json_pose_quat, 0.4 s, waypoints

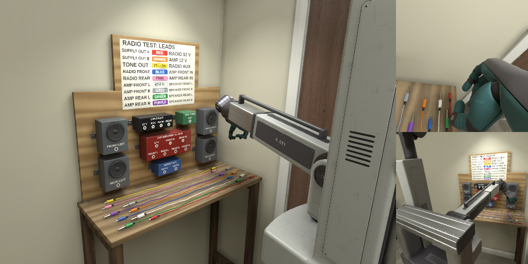R 716 -192 1071, 25 -4 -97, -25 -97 -3, 6, tips 17 30 104, 18 65 105, 6 36 87, -8 31 78, -18 33 70. Base. Camera -273 644 1419, 83 -50 -24, -51 -86 2
{"arm": {"position": [0.716, -0.192, 1.071], "rotation": [0.001, 0.983, -0.129, 0.128], "gripper": 0.006, "thumb": [0.017, 0.030, 0.104], "index": [0.018, 0.065, 0.105], "middle": [0.006, 0.036, 0.087], "ring": [-0.008, 0.031, 0.078], "little": [-0.018, 0.033, 0.070]}, "base": [0.000, 0.000, 0.000]}

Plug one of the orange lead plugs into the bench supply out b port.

{"arm": {"position": [0.742, -0.208, 0.990], "rotation": [0.034, 0.928, -0.336, 0.154], "index": [0.017, 0.065, 0.106], "middle": [0.006, 0.037, 0.087], "ring": [-0.008, 0.031, 0.077], "little": [-0.017, 0.032, 0.070]}}
